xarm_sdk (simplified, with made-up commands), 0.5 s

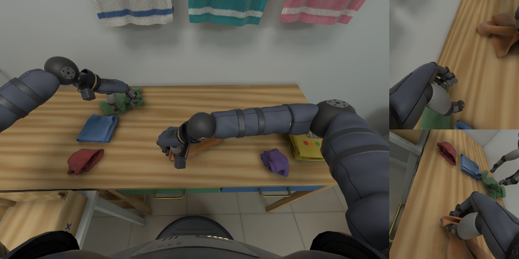R 389 85 834, 0 0 -100, 35 94 0, 3, tips 15 32 125, 22 50 126, 2 50 126, -13 47 122, -28 49 109. L 556 267 902, -1 0 -100, -65 76 1, 42, tips 15 -18 125, 21 -76 125, 4 -75 125, -13 -77 122, -28 -78 109. Base. Head 0 54. Camera 123 0 1355, 58 0 -81, 0 -100 0
right.set_servo_cartesian([388.5, 84.9, 834.1, -179.9, 0.0, 159.3])
right.set_gripper_position(23)
right.move_thumb(15.2, 32.4, 124.8)
right.move_index(22.4, 49.9, 125.5)
right.move_middle(1.5, 49.9, 125.5)
right.move_ring(-12.9, 47.3, 122.0)
right.move_little(-27.9, 48.9, 109.5)
left.set_servo_cartesian([556.0, 267.2, 902.5, 179.7, -0.2, -139.4])
left.set_gripper_position(374)
left.move_thumb(14.7, -18.2, 124.7)
left.move_index(21.2, -75.6, 125.3)
left.move_middle(4.1, -75.4, 125.2)
left.move_ring(-12.5, -76.5, 121.8)
left.move_little(-27.6, -78.1, 109.4)
base.move(0.0, 0.0, 0.0)
head.move(0.1, 54.4)

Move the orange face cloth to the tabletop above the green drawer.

right.set_servo_cartesian([383.1, 90.7, 826.7, -179.9, 0.0, 158.6])
right.set_gripper_position(0)
right.move_thumb(18.1, 61.4, 112.8)
right.move_index(19.4, 34.9, 118.5)
right.move_middle(4.5, 42.9, 121.5)
right.move_ring(-12.9, 49.3, 122.0)
right.move_little(-28.0, 50.9, 109.5)
left.set_servo_cartesian([555.9, 267.2, 902.3, 179.7, -0.2, -139.5])
left.set_gripper_position(371)
left.move_thumb(14.8, -18.1, 124.7)
left.move_index(21.2, -74.8, 125.4)
left.move_middle(4.1, -74.7, 124.8)
left.move_ring(-12.6, -76.5, 121.4)
